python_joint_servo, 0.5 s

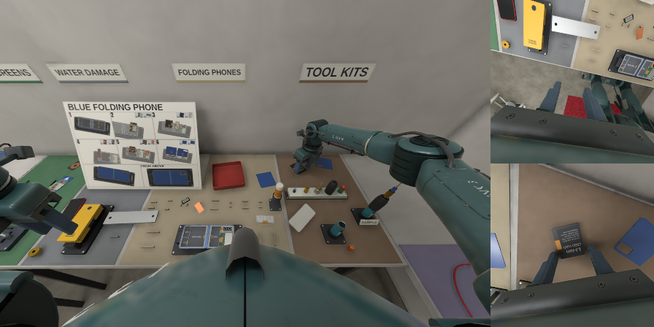R joints 77 25 -103 46 -86 68 -8, 601 -255 820, 1 0 -100, 49 -87 0, 58. L joints 121 106 -109 138 93 -104 35, 248 385 1030, 0 -1 -100, 1 -100 1, 43. Torso joints 431. Base. Head 0 46. Camera 110 0 1360, 69 0 -72, 0 -100 0
right.servo_j([1.341, 0.430, -1.791, 0.798, -1.501, 1.191, -0.138])
right.gripper.move(0.058)
left.servo_j([2.116, 1.851, -1.899, 2.413, 1.632, -1.809, 0.602])
left.gripper.move(0.043)
torso.move(0.431)
base.move(0.000, 0.000, 0.000)
head.move(-0.001, 0.803)

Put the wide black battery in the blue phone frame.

right.servo_j([1.324, 0.414, -1.789, 0.766, -1.500, 1.180, -0.154])
left.servo_j([2.116, 1.850, -1.899, 2.412, 1.632, -1.809, 0.603])
head.move(0.001, 0.801)
